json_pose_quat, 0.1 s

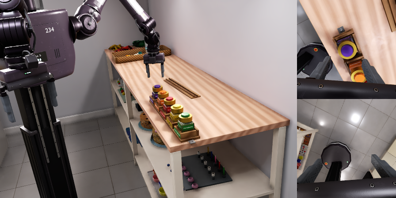R 464 -216 360, 0 0 -100, 0 -100 0, 110. L 116 611 173, 0 1 -100, 85 52 0, 70. Base. Camera 1210 -482 639, -68 63 -36, 71 70 -10
{"right": {"position": [0.464, -0.216, 0.360], "rotation": [0.001, 1.000, 0.000, -0.001], "gripper": 0.110}, "left": {"position": [0.116, 0.611, 0.173], "rotation": [0.001, -0.490, -0.872, -0.003], "gripper": 0.070}, "base": [0.000, 0.000, 0.000]}

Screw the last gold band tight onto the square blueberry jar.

{"right": {"rotation": [0.000, 1.000, 0.000, -0.001]}, "left": {"position": [0.113, 0.588, 0.207], "rotation": [0.001, -0.490, -0.872, -0.001]}}
